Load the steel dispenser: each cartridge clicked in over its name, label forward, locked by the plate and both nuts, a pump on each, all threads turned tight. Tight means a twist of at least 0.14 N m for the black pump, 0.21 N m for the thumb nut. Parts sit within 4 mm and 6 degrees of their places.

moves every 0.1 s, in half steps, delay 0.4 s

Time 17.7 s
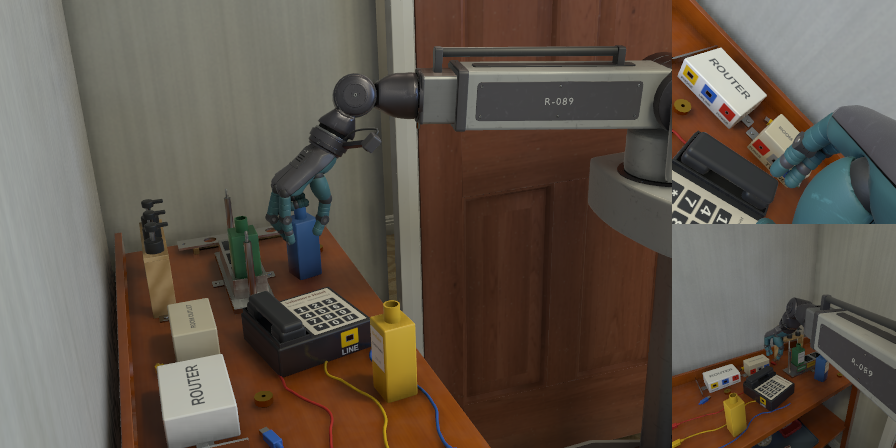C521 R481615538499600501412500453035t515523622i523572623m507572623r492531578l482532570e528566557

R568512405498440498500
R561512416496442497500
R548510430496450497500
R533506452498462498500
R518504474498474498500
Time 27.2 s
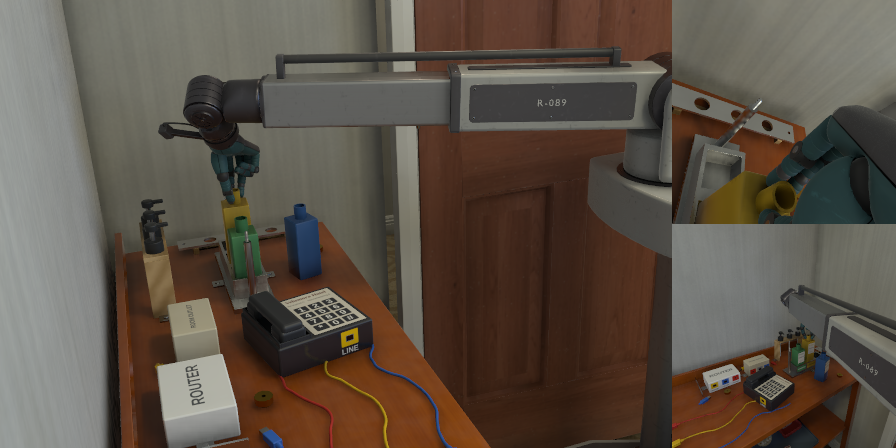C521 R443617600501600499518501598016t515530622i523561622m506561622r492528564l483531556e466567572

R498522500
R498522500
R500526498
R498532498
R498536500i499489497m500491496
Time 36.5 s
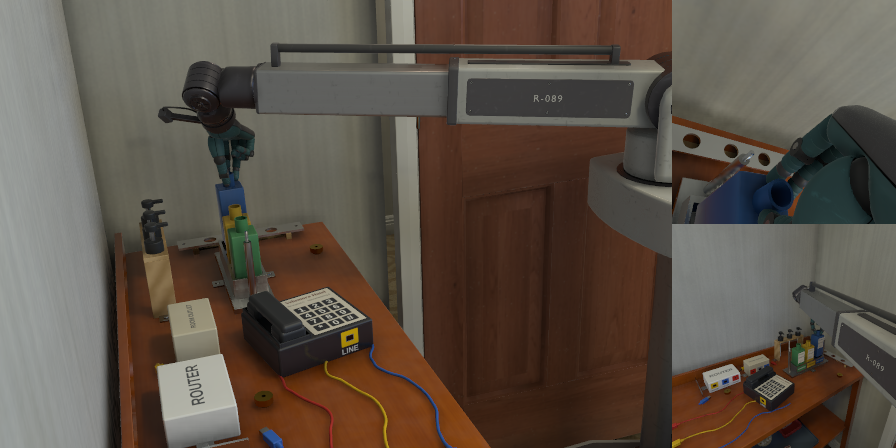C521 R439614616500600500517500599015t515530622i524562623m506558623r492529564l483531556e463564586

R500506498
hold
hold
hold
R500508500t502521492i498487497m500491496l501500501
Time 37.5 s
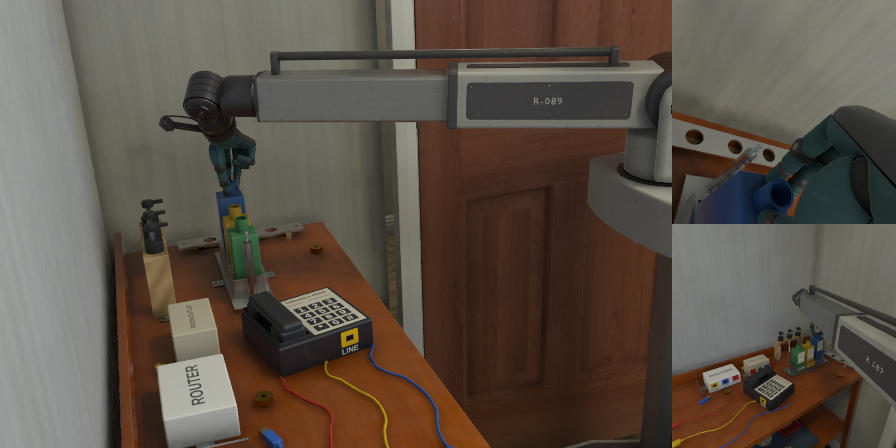C521 R439619616499600500518500598015t515530622i524562623m507558623r492529564l483531556e463568586

R498526498
R498532498
R498534498t504523491i498488497m500489495
R498526500
R498518500
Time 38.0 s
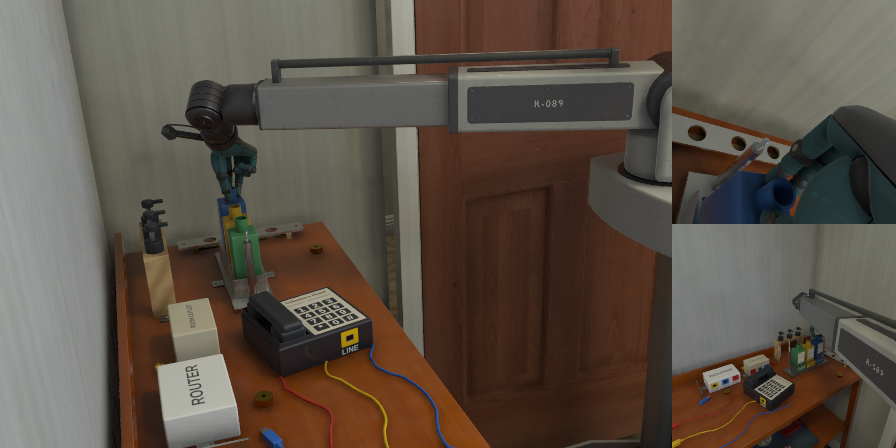C521 R439623616498600500518500598014t514531621i524561623m506558622r492529564l483531556e463572586

R498512500
R498506500
R498498500
R498492500
R498488498
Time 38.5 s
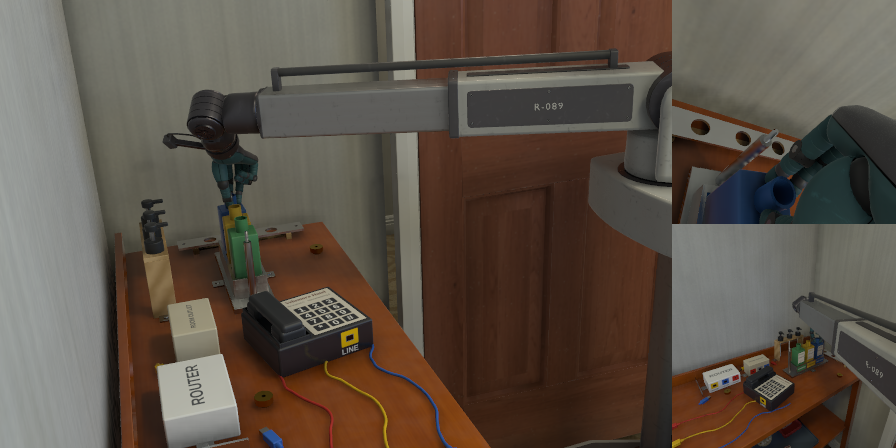C521 R439627616499600500518500598013t514531621i524561623m506557622r492529564l483531556e463576586

R498488498
hold
hold
R500494500t502512496i499494499m500495498r500500499
R500496500500498500500t499500500i500499500m500501500r500500501l500501500
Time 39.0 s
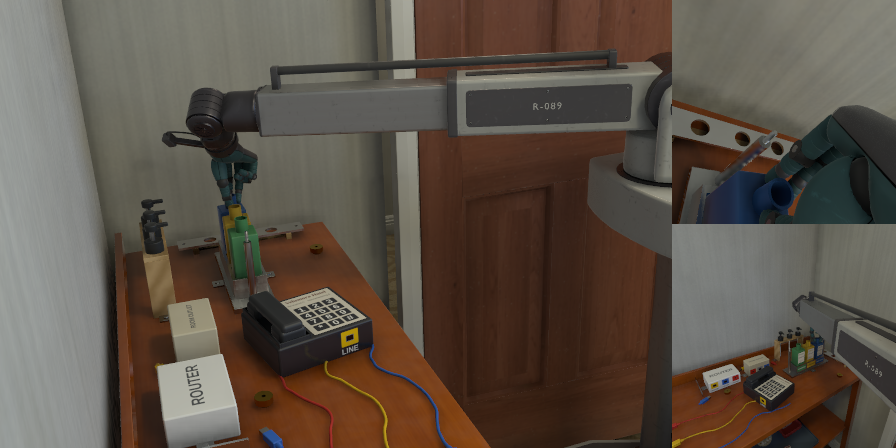C521 R439626616499600500518501598014t514531622i524561623m506557623r492529564l483531556e463575586

R500496500t500499500i500501500r499500500l500500499
Rt500501500r500500499l500499500
R500486498t500501499r500500499l500499500
R500474500500498500500t500501499m500500499
R499460508500494500500t500497499i500504500m500504499
R499452522500486500500t501494500i499509500m500511500r500500503l500500505
R498462554500476498500t501491500i499510500m500513500r499501509l500501510
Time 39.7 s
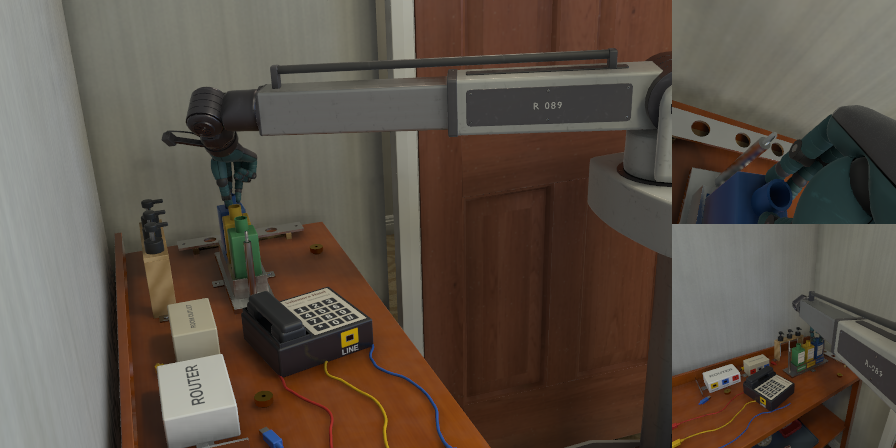C521 R439625616499600500517500598018t514528622i525563623m506559623r492529564l483531555e463574586

R498480585500468500500t501491500i499510499m500513500l500501508
R496506600500464500500t500490500i500509499m500511500
R497532605502464500500t500490500i500510499m500511500r500501503l500500505
R497562589502468502500i500509500m500509500r500501503l500500505
R497582564500472502500r500501503
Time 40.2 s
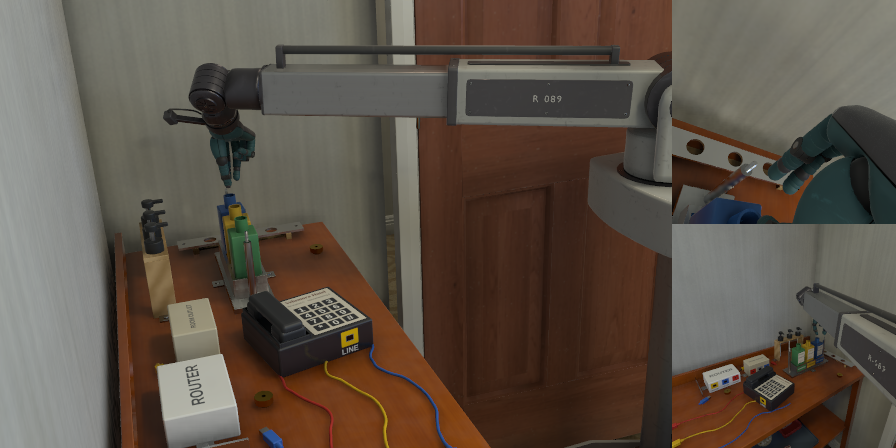C521 R438615622500600500506500600031t515523622i524570624m506568623r492529568l483530560e465566592

R497588536502482500500r500501503
R500588512502492500500l500501502
R500586502
R500578500l500501502
R500556498
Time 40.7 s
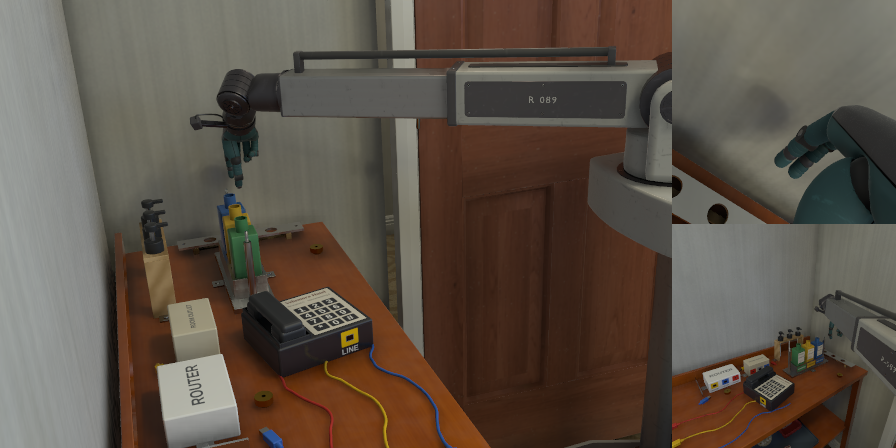C521 R437626647500600500475500597058t515511622i524584623m506583622r491530576l482531568e472575614

R498534498l500501501
R498516498
hold
hold
R500500500
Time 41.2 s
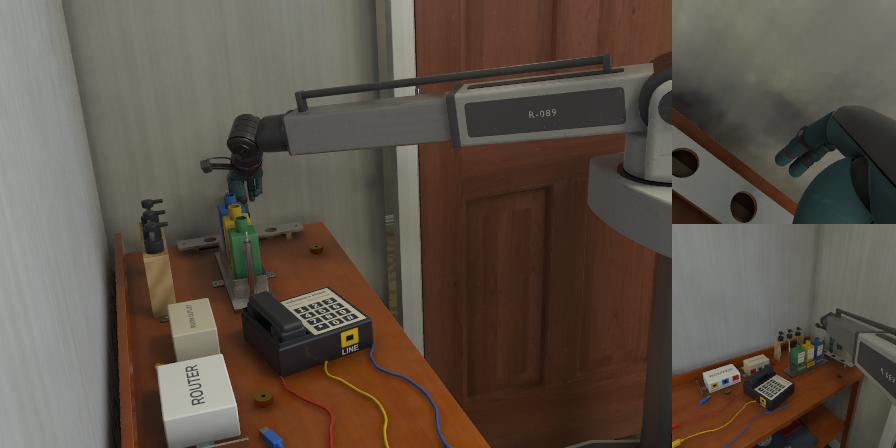C521 R438647649500600500472500596059t515511622i524585623m507584622r491531578l482532570e473594616

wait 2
R498506498
R498516498i500497500m500499500
R500524498t500503500i500493500m500495500
R500528500
R500526500t500503500i500494500m500495500
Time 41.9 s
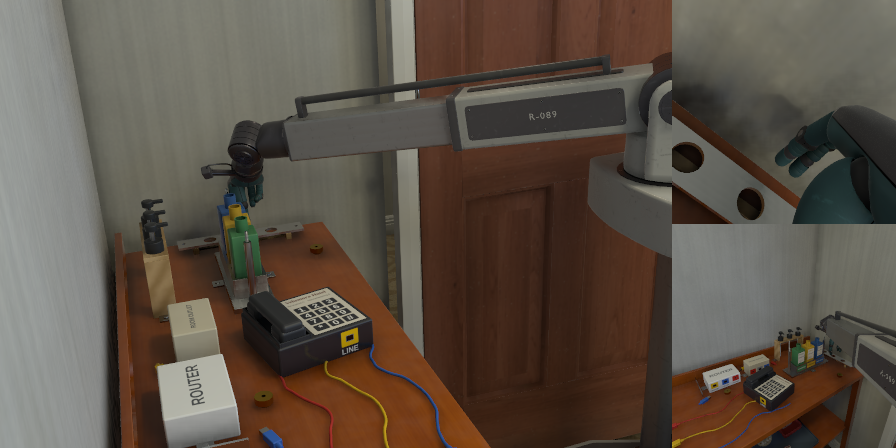C521 R437650649500600500472500596059t515511622i524585623m507584622r491531578l482532570e473596616

R500520498t500503500i500495500m500496500
R498510498i500495500m500496500
Rt500503500i500496500m500496500
Rt500503500i500501500m500496500
Rt500504500m500496500
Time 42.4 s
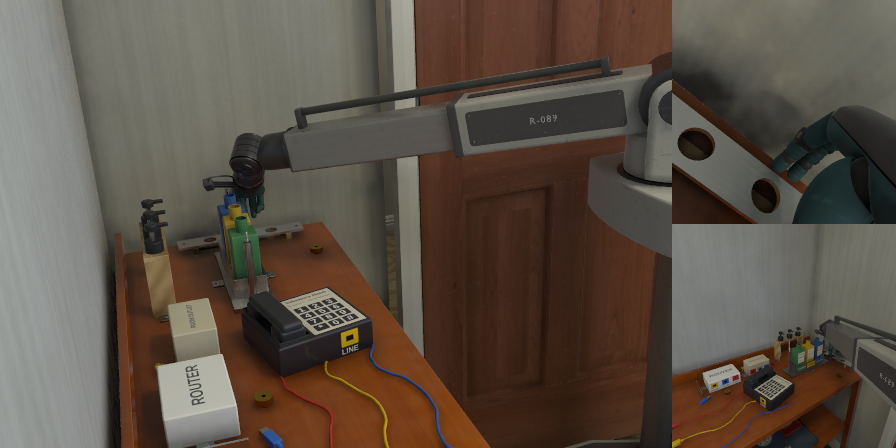C521 R438657649500600500472500596049t515514622i524577623m506579623r491531578l482532570e473601616

Rt500504500m500496500
Rt500503500i500497500m500499500r500500499
Rt501510499i500493500m500495499r500499497l501500498
Rt501517496i499490499m499492497r500499496l502499496
Rt501517496m499491497r500499496
Rt501519495i499489498m499489497r500499496l502499496
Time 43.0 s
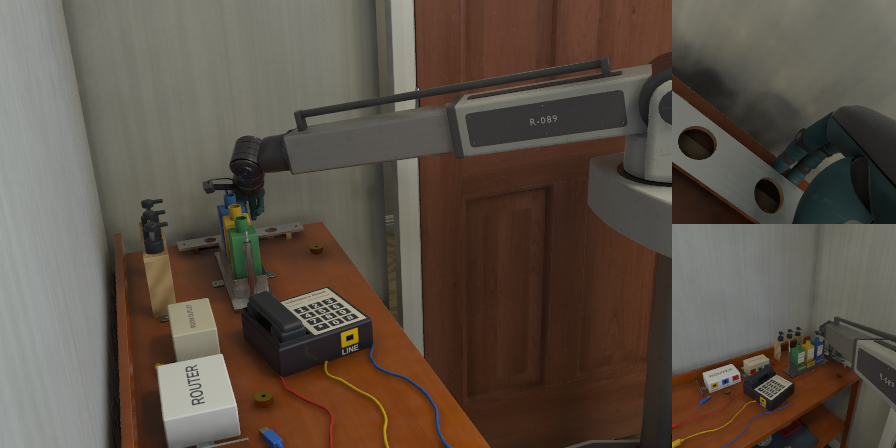C521 R437658649500600500472500596043t515517622i524576623m506574623r491531578l482532570e473602616

R500496500r500499496l501499496
R500484500r500499496l501499496
R500466498r500499496l501499496
R500442498r500499496l501500496
R500422498t502520495r500499496
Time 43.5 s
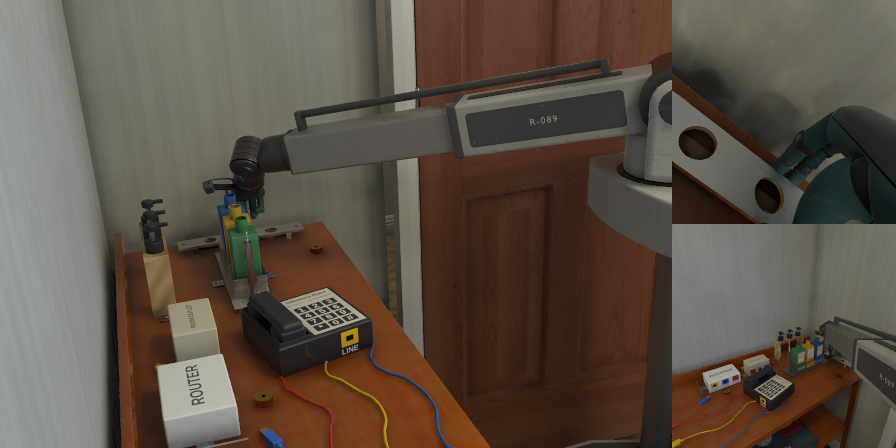C521 R437658649500600500472500596039t515519622i524573623m506573622r492530574l483531565e473602616

R500404498500496500500r500499496
R501398494500488500500r500499496l500500498
R501392480500476500500
R503390464500462500500
R505408448500450500500r500501497l500501500
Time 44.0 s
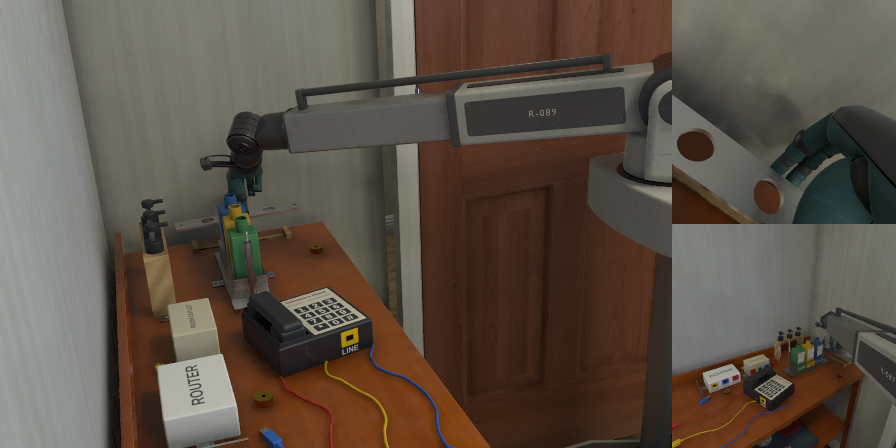C521 R437643649500600500471500596039t515519622i524572623m506572623r492528569l484530559e473592616

R505432438500444500500
R503454434498442500500
R506470432498442500500
R506482432500442500500
R506490432500442500500
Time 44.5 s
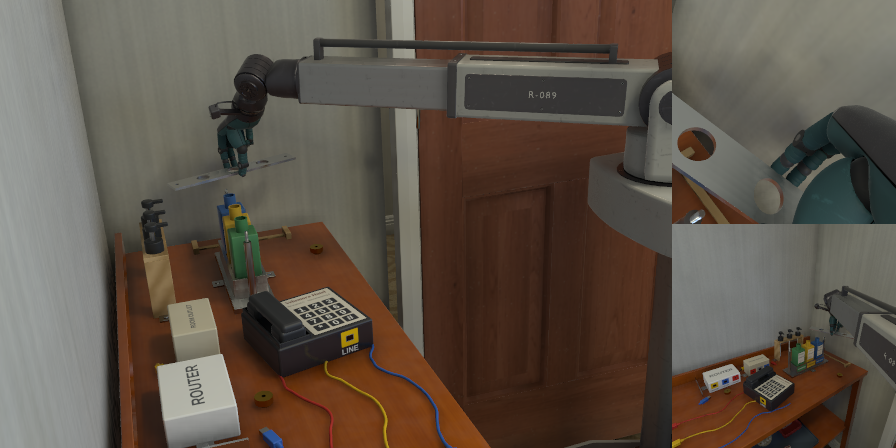C521 R439615640500600501441499581039t515518622i524572623m506572623r492528565l483531557e481567613

R504496430498440500500
R504502430498440500500
R506510432498442500500
R505518434498442500500
R504530442498444500500
